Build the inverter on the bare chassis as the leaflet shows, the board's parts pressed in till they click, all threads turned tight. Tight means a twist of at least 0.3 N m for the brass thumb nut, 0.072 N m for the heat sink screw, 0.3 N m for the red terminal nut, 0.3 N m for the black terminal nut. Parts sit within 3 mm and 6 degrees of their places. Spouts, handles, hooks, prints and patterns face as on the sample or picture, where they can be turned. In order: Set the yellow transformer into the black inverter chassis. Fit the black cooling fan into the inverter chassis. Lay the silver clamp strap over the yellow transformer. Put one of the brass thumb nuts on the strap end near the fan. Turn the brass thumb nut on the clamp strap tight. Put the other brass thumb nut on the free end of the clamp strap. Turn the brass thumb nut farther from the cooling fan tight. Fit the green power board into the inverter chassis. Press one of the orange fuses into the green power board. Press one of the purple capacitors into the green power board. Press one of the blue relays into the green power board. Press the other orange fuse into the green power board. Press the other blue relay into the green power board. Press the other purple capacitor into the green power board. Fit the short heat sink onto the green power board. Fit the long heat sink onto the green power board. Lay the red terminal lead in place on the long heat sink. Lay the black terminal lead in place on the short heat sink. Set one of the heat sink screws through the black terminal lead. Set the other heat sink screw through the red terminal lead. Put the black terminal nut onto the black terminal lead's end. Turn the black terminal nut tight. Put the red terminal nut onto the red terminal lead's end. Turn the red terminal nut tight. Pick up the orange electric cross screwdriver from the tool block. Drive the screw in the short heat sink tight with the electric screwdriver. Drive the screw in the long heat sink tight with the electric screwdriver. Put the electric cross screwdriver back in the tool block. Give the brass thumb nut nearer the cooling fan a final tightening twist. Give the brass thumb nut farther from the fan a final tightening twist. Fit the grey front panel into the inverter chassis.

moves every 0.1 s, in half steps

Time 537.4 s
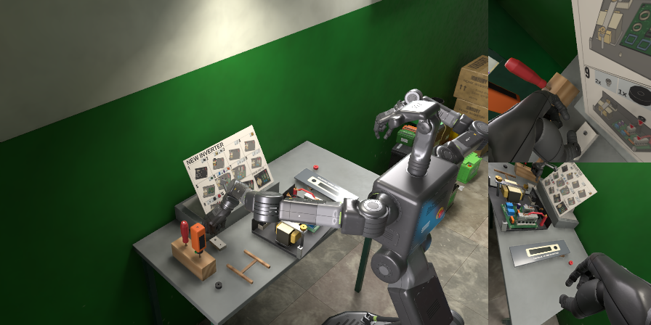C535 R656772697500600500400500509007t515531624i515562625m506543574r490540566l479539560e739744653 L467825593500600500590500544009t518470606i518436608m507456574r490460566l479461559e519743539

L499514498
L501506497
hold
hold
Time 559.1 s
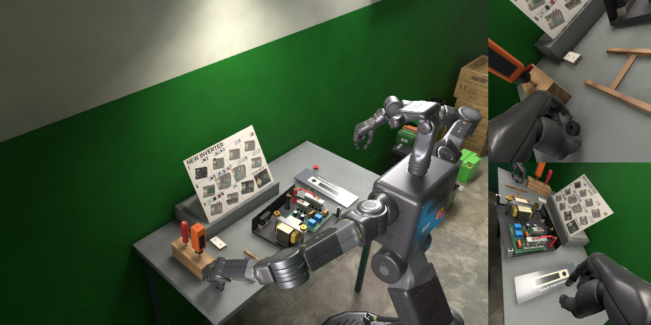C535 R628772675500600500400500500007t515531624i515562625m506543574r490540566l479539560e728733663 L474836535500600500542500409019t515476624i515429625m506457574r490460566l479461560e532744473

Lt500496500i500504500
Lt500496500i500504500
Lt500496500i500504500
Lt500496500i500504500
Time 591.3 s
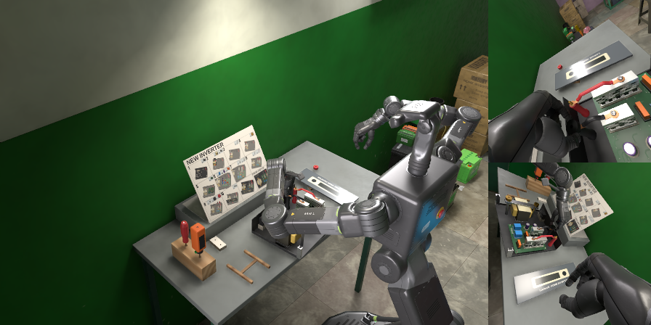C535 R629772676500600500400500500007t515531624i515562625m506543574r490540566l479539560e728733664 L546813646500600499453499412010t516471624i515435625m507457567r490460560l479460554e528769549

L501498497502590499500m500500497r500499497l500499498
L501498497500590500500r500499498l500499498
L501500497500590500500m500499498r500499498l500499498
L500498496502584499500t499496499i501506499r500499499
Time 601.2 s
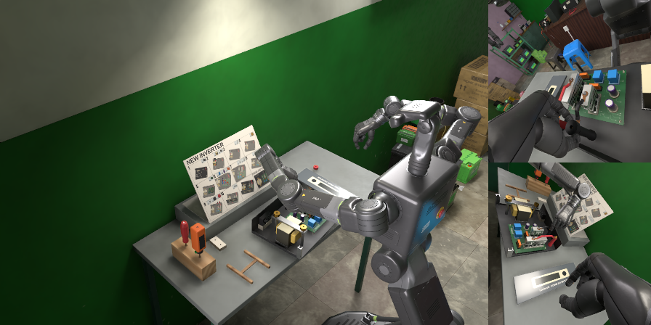C535 R629772676500600500400500500007t515531624i515562625m506543574r490540566l479539560e728733664 L547813646500600500400500494012t515472624i515434626m506455563r490458556l478458551e543762576

L501500497500468500500t500502500i500499500
L501500497500438500500t500503500i500498500e457534433
L498498497500416500500t500504500i500497500
L500496496500406500500
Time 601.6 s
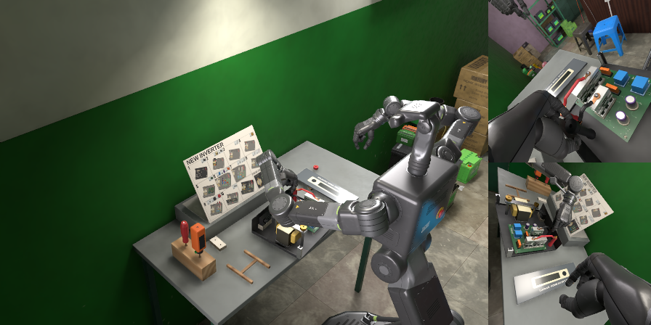C535 R628772676500600500400500500007t515531624i515562625m506543574r490540566l479539560e728733664 L546814646500600499415499447017t515475624i515431626m506455563r490458556l478458551e536769563

L502496496503404501500t501501500
L503498498502404499500m500501505r500502503l500500502
L503498498502406499500m500500506r500501506l500501503
L502498499502408499500m500500506r500501505
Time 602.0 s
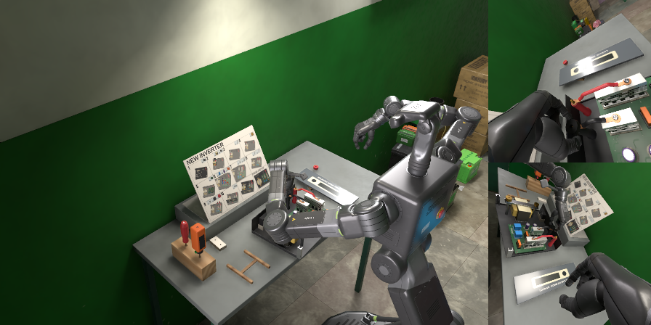C535 R628772675500600500400500500007t515531624i515562625m506543574r490540566l479539560e728733664 L546813646499600499462499407018t515476624i515430626m506456567r490460559l478459553e530774548

L502498499502414499500i500500499m500500502l501502505
L499496498502428499500m500500502r500500502
L499498498500450500500m500500502r500500502l500500503
L499498498500474500500m500500502r500500502l500500502
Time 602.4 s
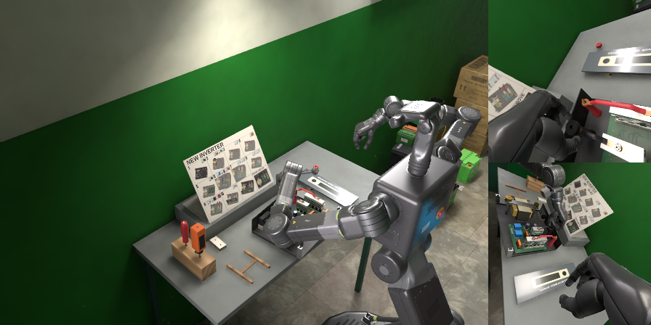C535 R629772676500600500400500500007t515531624i515562625m506543574r490540566l479539560e728733664 L547813646500600500513500401018t516476624i515430625m506456570r490460563l479460558e531777546

Lm500500502r500500502
Lm500500502r500500502
Lm500500502r500500502
Lt500496500i500502500m500500503l500500501
Lt500495500i500504500
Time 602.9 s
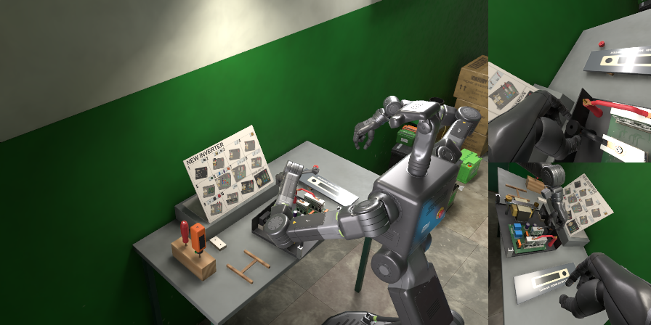C535 R628772675500600500400500500007t515531624i515562625m506543574r490540566l479539560e728733664 L546813646500600500516500401016t516474624i515430625m506456574r490460566l478461559e531778546

Lm500500501
Lt499501500i499504500
L501498497500502500500i500504500
L501498497500504500500t500499500i500499500
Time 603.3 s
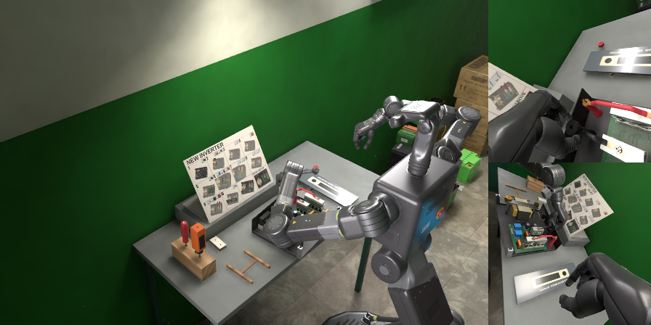C535 R628772676500600500400500500007t515531624i515562625m506543574r490540566l479539560e728733664 L547813646500600500515500401014t515474624i515434625m506456574r490460566l478461560e531778546

L499498498500510500500t501493499i501505499m500500499r500500499l501500499
L499498498500526500500t501489498i501508498m500500497r500500497l501500497
L500498496500544500500t501492498i501506498
L498498497500566500500t500492498i501506498m500500497r500500497l500500497
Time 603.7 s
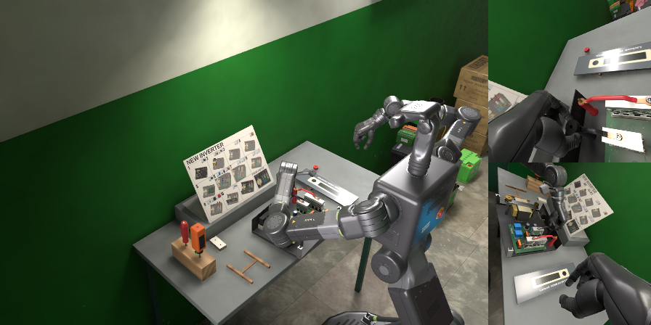C535 R629772675500600500400500500007t515531624i515562625m506543574r490540566l479539560e728733664 L547813646500600500491500400010t516470624i515434625m506456571r490460563l479460557e530776546

L499498498500582500500t499494499m500500497r500500497l500500498
L500498500502586499500t499494498i501508498m500500497r500500497l500500498
L501498497502588499500t499492498i501510498m500500497r500500497l501499498
L501498497500590500500t499490497i501511497m500500497r500500497l501499498
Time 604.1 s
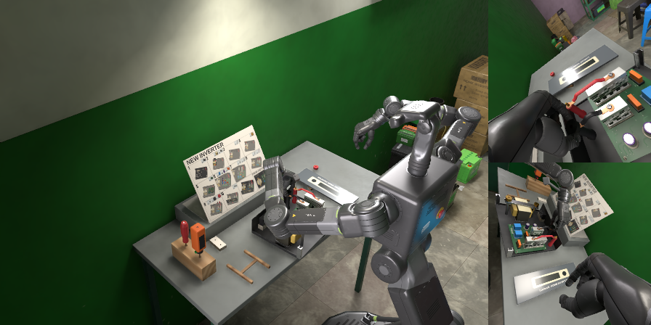C535 R628772676500600500400500500007t515531624i515562625m506543574r490540566l479539560e728733664 L546813646500600500439500420010t516470624i515434625m507456568r490460560l479460555e531772552

L501498497500590500500m500500497l500499498
L501498497500590500500t499495499i501507499m500500497r500499498l500500498
L501498497502584499500i501506499l500499498
L501498497500568500500i501507499m500499499
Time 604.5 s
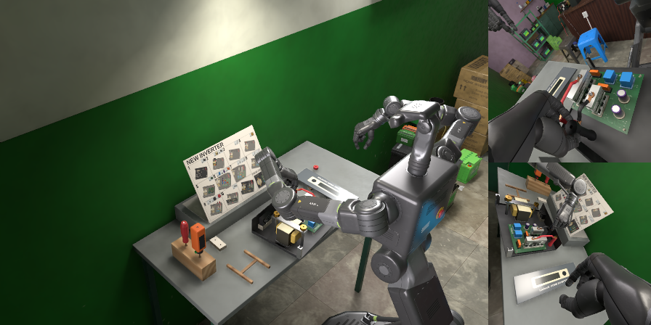C535 R628772676500600500400500500007t515531624i515562625m506543574r490540566l479539560e728733664 L547813646501600500402501479010t516471624i515435625m507456564r490459558l479459552e539766569

L500498496501546502500t499493498r499498499
L500498496501522502500t499491498i502508498m500499499
Lt498493498i501506498
hold
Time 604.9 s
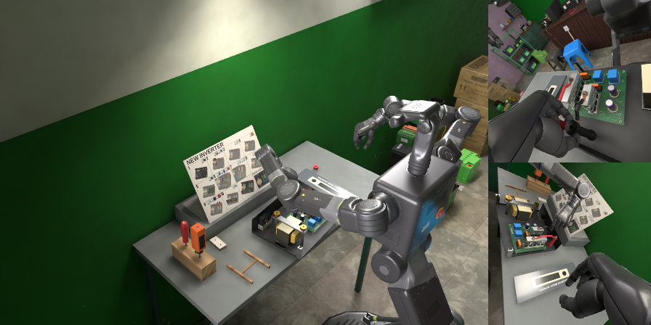C535 R628772676500600500400500500007t515531624i515562625m506543574r490540566l479539560e728733664 L547813646500600500400500494011t515471624i515435625m507455563r490458557l479458551e543762575

Lm500500501
Lt500496499i501504499
Lt500499500i500501500m500501500
L499498498500496500500t500501500i500499500m500500499
L499498498500488500500t500502500i500499500
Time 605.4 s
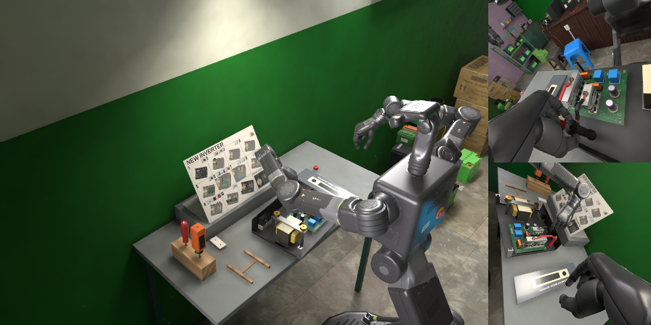C535 R628772676500600500400500500007t515531624i515562625m506543574r490540566l479539560e728733664 L547813646500600500400500493012t515471624i515434625m507455564r490458557l479458551e543762575

L500498496500470500500t500502500i500498500
L498498497500438500500t500503500i500498500e457530433
L498498497500414500500i500498500
L500498496500402500500
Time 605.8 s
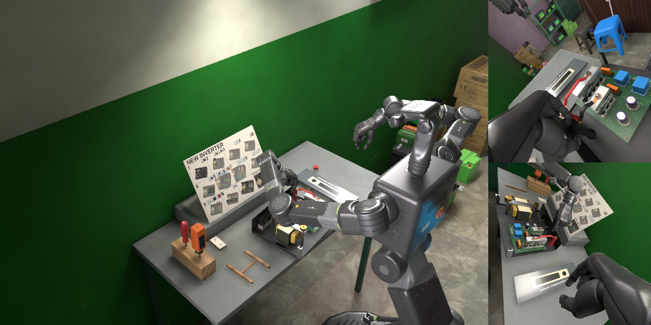C535 R628772676500600500400500500007t515531624i515562625m506543574r490540566l479539560e728733664 L546814646500600499416499445017t515475624i515431625m507455563r490458557l479458551e535768563

L502498496502400499500m500500501
L502498496502404499500t500501500m500501505r500502503l500502504
L503498498500406500500m500500506r500502506l500501503e492528450
L502498499500406500500m500500506
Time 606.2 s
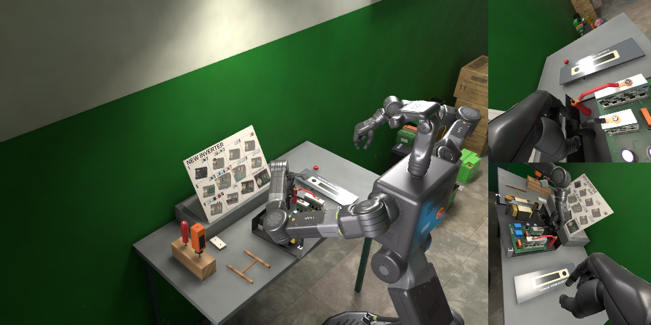C535 R629772675500600500400500500007t515531624i515562625m506543574r490540566l479539560e728733664 L547814646500600499472499404017t514475624i515430625m507456568r490460561l478460554e530774548

L499498498502408499500m500501505r500500504l500500502
L498498497502422499500r500500502
L499498498502442499500m499501503r500500502
L499496498501468502500r500500502l500500502
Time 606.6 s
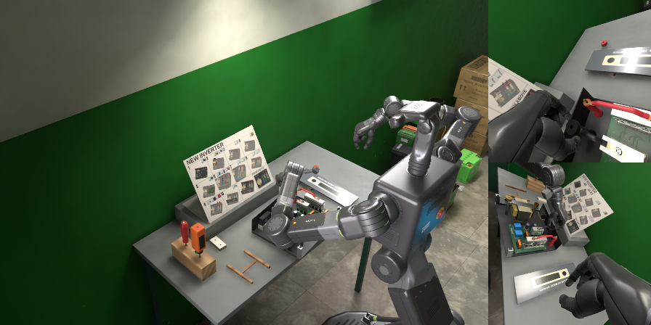C535 R629772676500600500400500500007t515531624i515562625m506543574r490540566l479539560e728733664 L546813646501600500520500402017t514476624i515430625m507457572r490460564l478460556e532778546

Lr500500502
Lm500499501
Lr500500501l501500501
Lt501498500i500502500l501501502
Lt501495500i500504500
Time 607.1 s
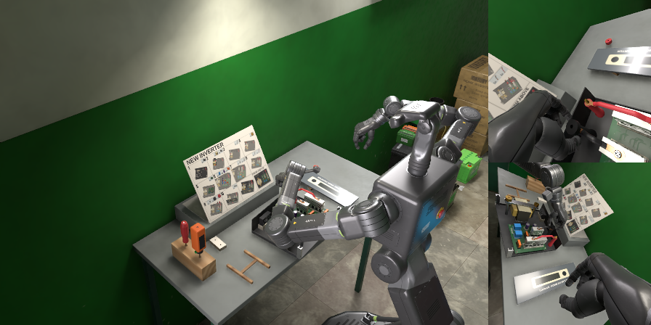C535 R628772675500600500400500500007t515531624i515562625m506543574r490540566l479539560e728733664 L546813646500600500524500403016t515475624i515431625m506456574r490460566l479460559e532779547

Li500504500
L499498498499502498500t500496500i500504500
Lt500499500i500502500
L499498498500504500500t501493498i501508498m500500499r500500498l500500499
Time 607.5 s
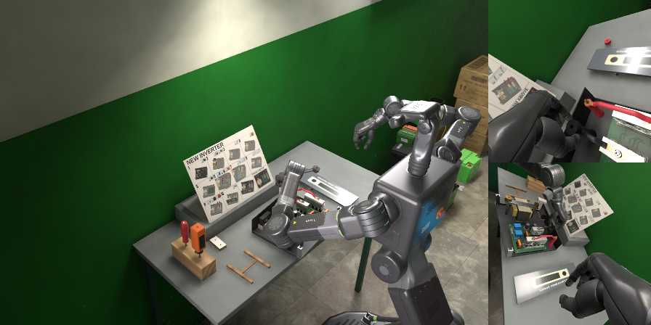C535 R628772676500600500400500500007t515531624i515562625m506543574r490540566l479539560e728733664 L546813646500600500524499403012t515472625i515433626m506456574r490460566l479461559e532778547

L501500497501508502500t501487496i502513496m500500497r500500497l501500497
L501498497500522500500t501485495i502514495
L501498497500540500500t501485496i502514496m500500497r500500497l501499497
L501498497500564500500m500500497r500500497
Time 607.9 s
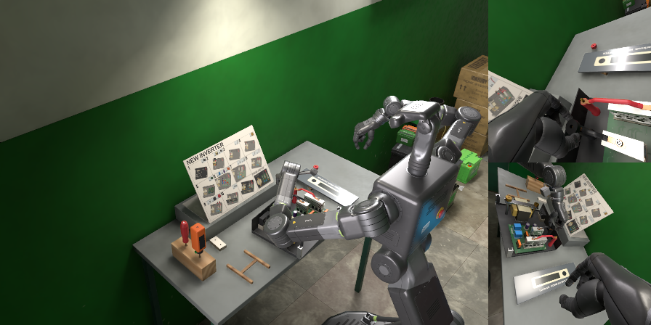C535 R628772676500600500400500500007t515531624i515562625m506543574r490540566l479539560e728733664 L546814646500600499501499400010t516470624i516435625m506456570r490460562l479460556e531777546

L501498497500582500500i502514496m500500497l500500498
L499498498502588499500i502515496m500500497r500500497l500500498
L501498497502592499500
L501498497500594500500m500500497r500499497l500499498
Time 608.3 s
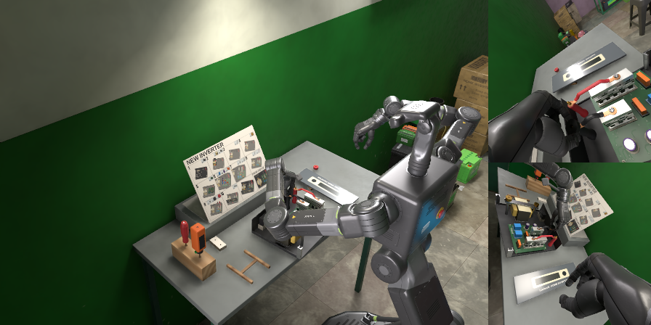C535 R629772676500600500400500500007t515531624i515562625m506543574r490540566l479539560e728733664 L546814646500600500440499420009t516470624i515434625m506456567r490460559l479460554e531773550

L501498497500600500500
L501500497500602500500t500487496m500500497r500499498l500499498e535456592
L501500497500602500500
L500498496502588499500
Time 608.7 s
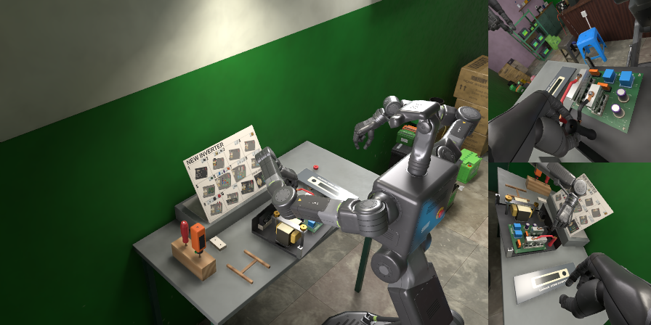C535 R628772676500600500400500500007t515531624i515562625m506543574r490540566l479539560e728733664 L547814646500600500402500481009t516470624i515435625m506456564r490459557l478459552e538765569

L500498496500566500500m500499499r500499499l500499499
L500498496500542500500
L498498494501518502500
Lt500486496r499499499
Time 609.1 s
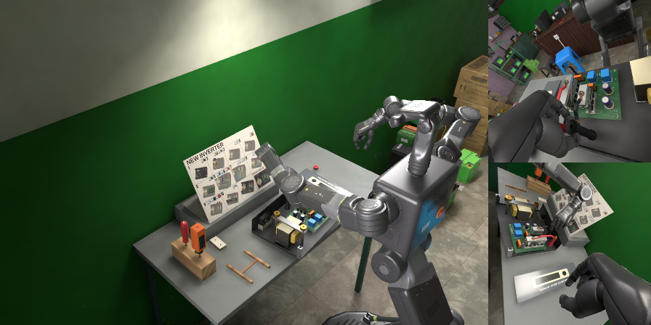C535 R629773676500600500400500500007t515531624i515562625m506543574r490540566l479539560e728733664 L547813646500600500400500507010t516470624i515435625m506455563r490458556l478458551e547759580

hold
Li502514496
Lt500494498i501507498
L498498497498498501500t501500500i501500500r501500500
L500498496500492500500t500501500i500499500
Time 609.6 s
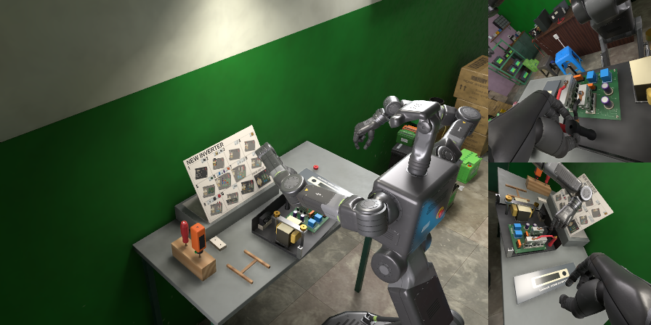C535 R628772676500600500400500500007t515531624i515562625m506543574r490540566l479539560e728733664 L547814646500600500400500507011t515471624i515434625m506455563r490457556l478458551e547759580

L500498496500482500500t500502500i500499500
L498500497500460500500t501502500i500498500
L499498498500432500500t501503500i500498500e446534423
L501498497500412500500i500498500
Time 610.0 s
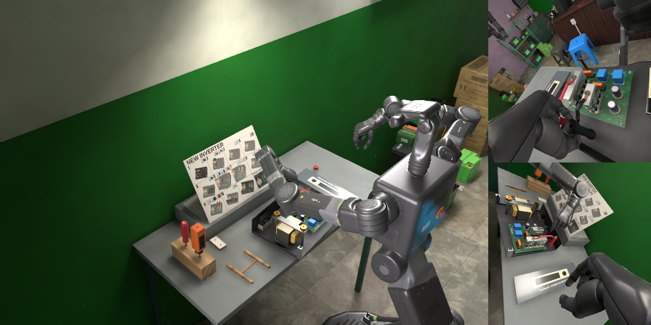C535 R628772676500600500400500500007t515531624i515562625m506543574r490540566l479539560e728733664 L546814646499600499403499477015t516473624i515431626m506455563r491457556l478458551e539764570

L500498496502402499500
L501498497502396499500m500501502r499501502l500501501
L503496498502398499500m500501506r499501504l500501503
L503498498502402499500e489532443
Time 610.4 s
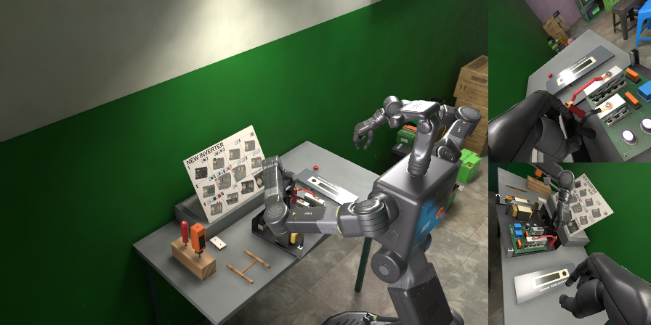C535 R628772675500600500400500500007t515531624i515562625m506543574r490540566l479539560e728733664 L546814646500600499444499417017t516475624i515430626m506456565r490458558l478459552e530771551

L503498498502400499500t500501500m500500506r500501506l500501503e518564465
L502498499500398500500t499501500m500500505l501502505e545584488
L499496498500408500500m500501503r500501505
L497496499501426502500m500500502r500500502l501501504e531536511
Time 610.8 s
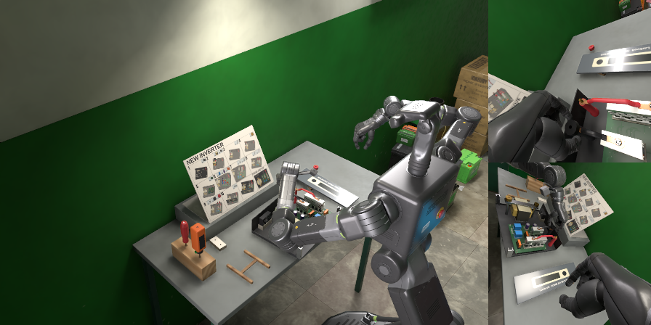C535 R629772676500600500400500500007t515531624i515562625m506543574r490540566l479539560e728733664 L547813646501600500512500401017t515476624i515430626m506457572r490460564l478461557e536784547

L498498497501456502500m500500502r500500502
L498500497500482500500
hold
hold
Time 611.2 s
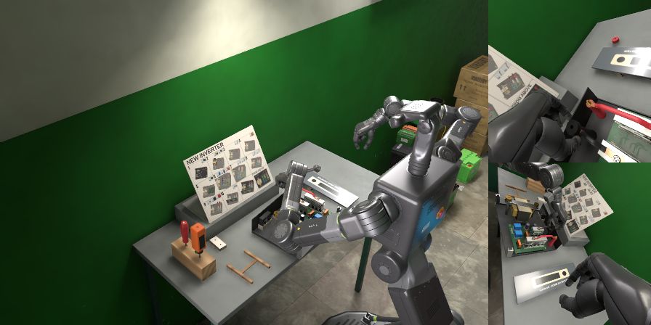C535 R628772676500600500400500500007t515531624i515562625m506543574r490540566l479539560e728733664 L546813646500600500532500405017t515476624i515430626m506457574r490460566l479461559e538787548

L502498499
L503496501
L502496499
hold
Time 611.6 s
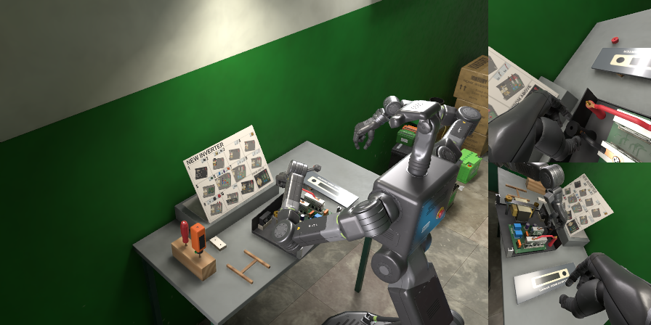C535 R629772676500600500400500500007t515531624i515562625m506543574r490540566l479539560e728733664 L547813646500600500531500405017t515476624i515430626m506457574r490460566l479461559e539787549

hold
L501498497500502500500t500498500i500503500
Lt500496500i500505500
Li500505500
Lt500497501i500506500
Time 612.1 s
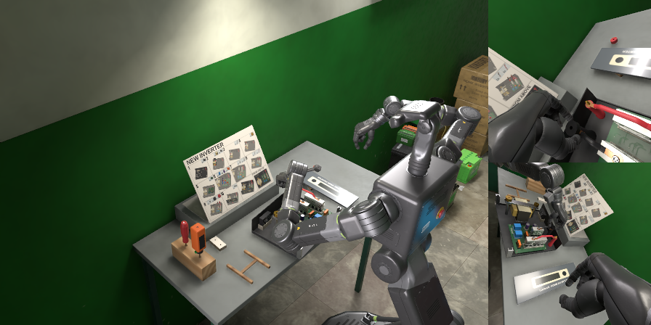C535 R628772675500600500400500500007t515531624i515562625m506543574r490540566l479539560e728733664 L547813646500600500531500405013t515473624i516434626m506457574r490460566l479461559e538786548

L499498498500502500500t500501500i500502499
L499498498500508500500t500495499i500507498m500500499r500500499
L498498497500522500500t501488496i502512496m500500497r500500497l500500497
L498498497500542500500t501484495i502515495l501500497
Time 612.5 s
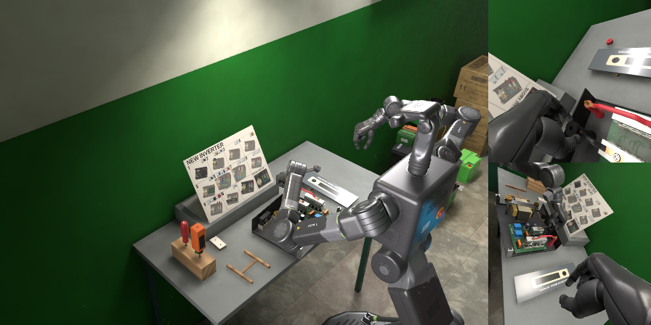C535 R629772676500600500400500500007t515531624i515562625m506543574r490540566l479539560e728733664 L547813646500600500526500403012t515473624i515435625m506457573r490460565l479461559e538786548

L500498496500568500500m500500497r500500497
L501498497500588500500i502515495m500500497r500500497l501499498
L499498498500598500500t500486496m500500497l501499498
L499498498502602499500m500500497r500500497l500500498
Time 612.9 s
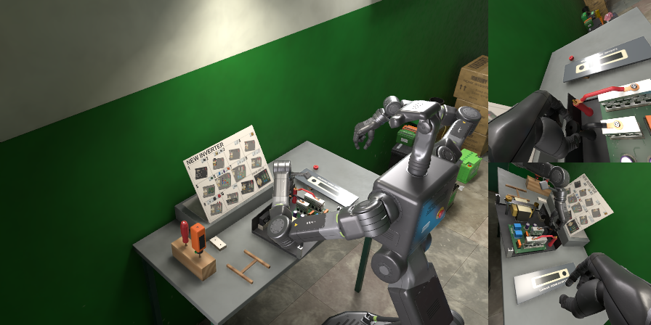C535 R628772675500600500400500500007t515531624i515562625m506543574r490540566l479539560e728733664 L547813646499600499464499407010t516471624i515436625m507457569r490460561l479460555e534780549

L499498498501602497500m500500497l500500498
L499498498499602498500m500500497r500499497l500500498
L499498498500600500500
L499498498502598499500m500500497r500499498l500499498
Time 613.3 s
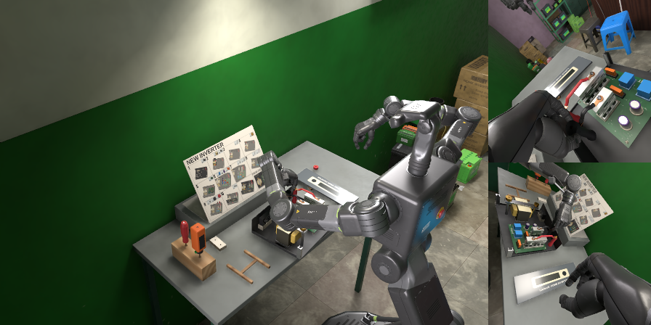C535 R629772675500600500400500500007t515531624i515562625m506543574r490540566l479539560e728733664 L547813646500600499415499447010t516471624i515436625m507456566r490459558l479460553e538772564

L499496498502582499500
L499496498500558500500
L501496497498532501500t499486496m500499499r500499499l500499499
hold
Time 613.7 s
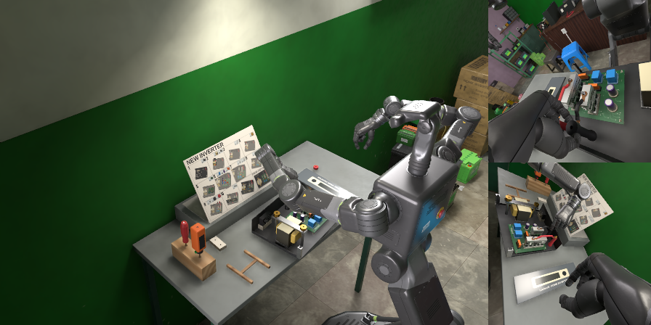C535 R629772676500600500400500500007t515531624i515562625m506543574r490540566l479539560e728733664 L547813646501600500400501499010t516471624i515436625m507456563r490459557l478459551e546763578

hold
L499498498t499489497i502512497
L499498498501498502500t500496499i501504499
L498498497501490502500t500501500i500499500
